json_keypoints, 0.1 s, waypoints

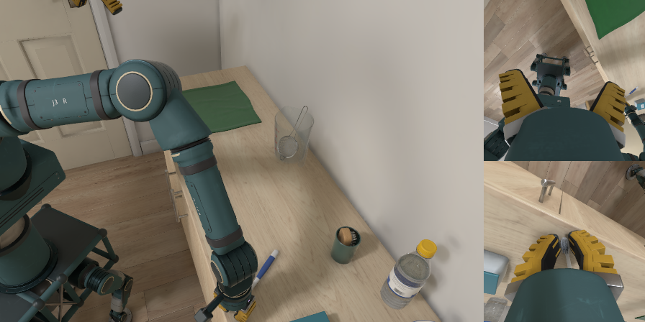R 87 -718 25, 0 1 -100, 17 99 1, 15. L 529 -93 420, 0 0 -100, 0 -100 0, 87. Camera -207 -864 790, 66 30 -69, 42 -91 1
{"right": {"points": [87.0, -718.4, 144.7, 84.3, -735.0, 24.7, 90.1, -700.6, 24.8]}, "left": {"points": [528.9, -92.5, 539.8, 528.9, -146.1, 419.8, 528.9, -39.1, 419.7]}}

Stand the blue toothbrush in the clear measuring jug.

{"right": {"points": [87.0, -718.0, 132.8, 84.5, -734.0, 12.7, 89.8, -701.6, 12.8]}, "left": {"points": [529.0, -92.5, 539.7, 529.0, -146.1, 419.7, 529.0, -39.1, 419.7]}}
